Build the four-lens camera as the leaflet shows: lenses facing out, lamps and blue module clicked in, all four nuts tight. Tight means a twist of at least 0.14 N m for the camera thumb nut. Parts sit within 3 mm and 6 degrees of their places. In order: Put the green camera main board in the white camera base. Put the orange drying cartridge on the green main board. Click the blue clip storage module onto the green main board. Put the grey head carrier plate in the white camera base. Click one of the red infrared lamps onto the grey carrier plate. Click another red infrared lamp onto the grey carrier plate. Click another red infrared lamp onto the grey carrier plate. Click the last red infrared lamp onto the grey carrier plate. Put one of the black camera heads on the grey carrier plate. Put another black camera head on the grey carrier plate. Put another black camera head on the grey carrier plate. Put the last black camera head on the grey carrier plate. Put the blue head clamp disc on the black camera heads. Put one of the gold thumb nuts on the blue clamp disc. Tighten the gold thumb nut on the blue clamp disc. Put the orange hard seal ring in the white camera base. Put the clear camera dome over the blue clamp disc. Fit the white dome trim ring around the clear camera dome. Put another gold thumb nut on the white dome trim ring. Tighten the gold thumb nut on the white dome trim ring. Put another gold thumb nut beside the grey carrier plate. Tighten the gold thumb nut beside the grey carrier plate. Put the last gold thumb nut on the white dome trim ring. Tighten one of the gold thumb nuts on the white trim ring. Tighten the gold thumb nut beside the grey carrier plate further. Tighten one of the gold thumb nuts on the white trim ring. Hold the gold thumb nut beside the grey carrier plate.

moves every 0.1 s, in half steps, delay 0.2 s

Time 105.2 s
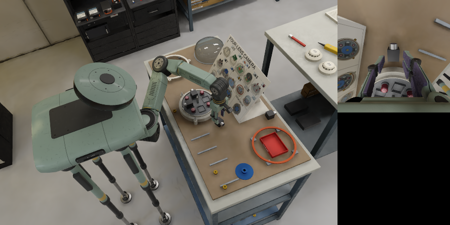C552 R527805467500600500423500436046e457755523

R500532500
R498518499
hold
hold
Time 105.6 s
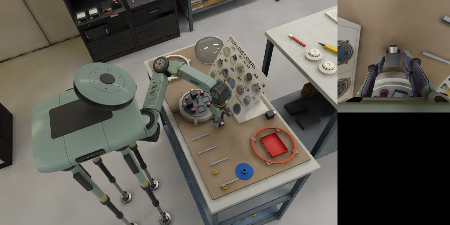C552 R527812466500600500423500436046e458758524

R502500501500500500478
hold
hold
hold
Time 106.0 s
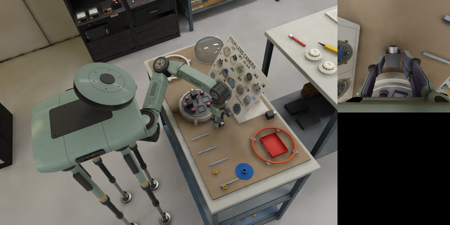C552 R527812467500600500423500436039e458759524

hold
hold
hold
hold
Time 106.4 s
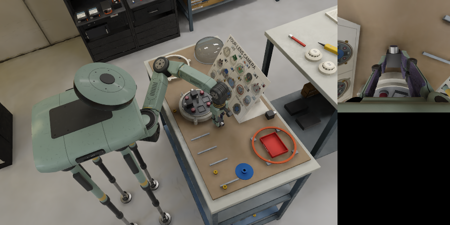C552 R527812467500600500423500436033e458759524

hold
hold
R498478501
R491456508500504500500
R472436525500512500500
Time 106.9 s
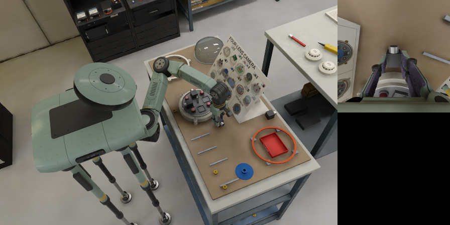C552 R527811467500600500423500437033e457758524

R451430544500520500500
R437434558500528500500
R430448567499532502500
R430476565501530502500
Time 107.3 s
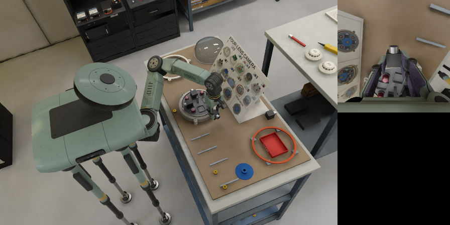C552 R518797475501600500415501448033e446757526

R436500560501528502500e416512510
R457520539501520502500e434504503
R477524520e466508502
R493518508499504502500e489510503
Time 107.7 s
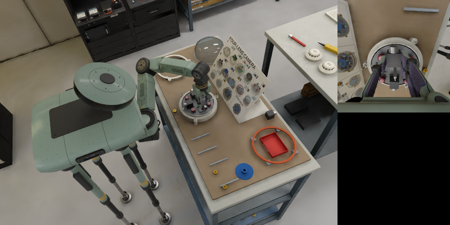C552 R505795487501600500406501465033e430760529

R499506502
R500500500500500500500
hold
R500500500
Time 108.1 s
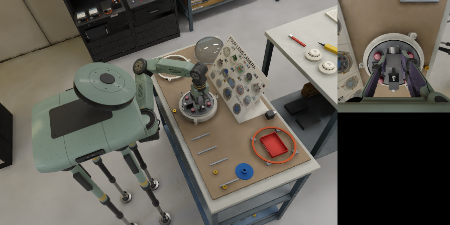C552 R504797488500600500406500466033e428762529

R500504500
R498508501
R499510502500498500500
R499510502
R500512500
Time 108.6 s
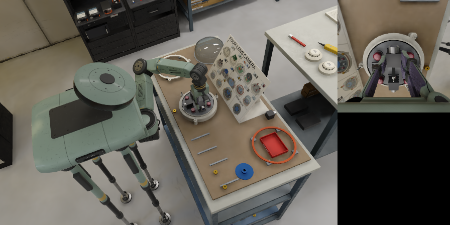C552 R504798488500600500406500466033e428762529

R500512500
R500512500
R500510500
R500506500
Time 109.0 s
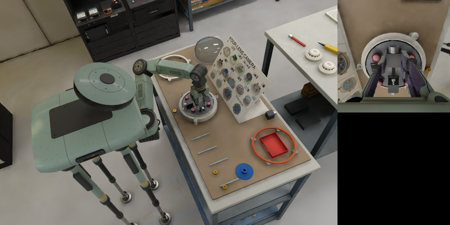C552 R504801488500600500406500465033e428763530

hold
R500500500
hold
hold
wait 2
